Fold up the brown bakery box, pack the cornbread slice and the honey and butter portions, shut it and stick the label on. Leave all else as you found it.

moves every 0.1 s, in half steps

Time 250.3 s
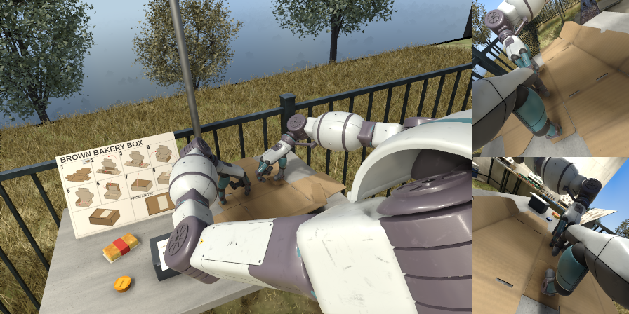C530 R518675501476596487414473457023t524528633i525589635m509555593e627611446 L483675483500600501410501456053t522492653i521392655m508446593e467621365

hold
R499502504t500500501
R510488510496500507500 Li499495499
R523474517492500514500 Lt503501500
R534470522489500520500
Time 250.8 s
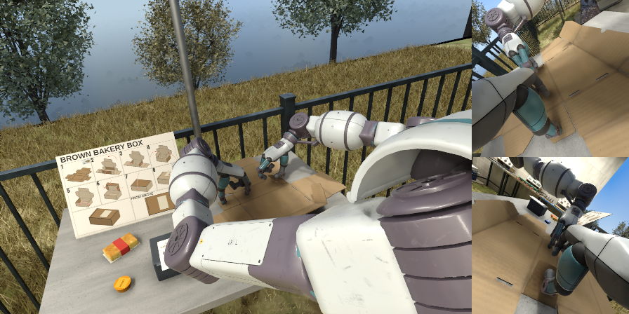C530 R520671502472595486415468457023t524528633i525589635m509555593e630611446 L483675483500600501410500456053t522492654i521392654m508446593e467621365

R540476525489500523500t500499500e527504501
R544488526489500520500
R544496526492500514500 Li499495500
R538502524494500509500
R530504521 Lt503501500
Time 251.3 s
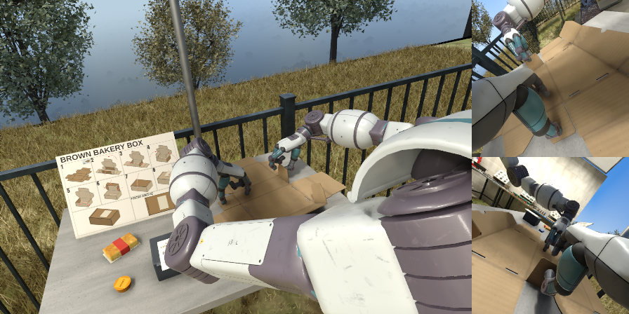C530 R530667507458588479421453460024t524528633i525589635m509555593e635612446 L483675483500600501410500456053t522492653i521392654m508446593e467621365

R524510518
R521512515
R517494514
R511472511
R510456510
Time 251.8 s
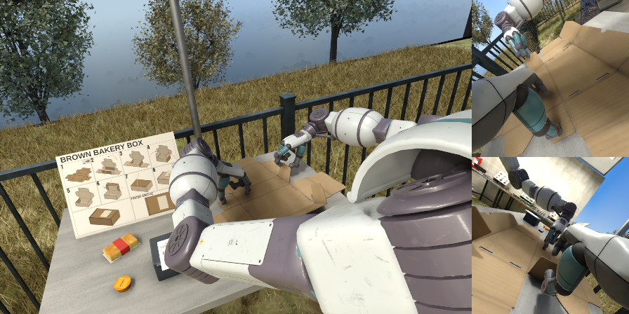C530 R536664510458588479421453460024t524528633i525589635m509555593e637611447 L483675483500600501410501456053t522492653i521392654m508446593e467621365

R510460510
R506476508 Li499495500
hold
hold
hold
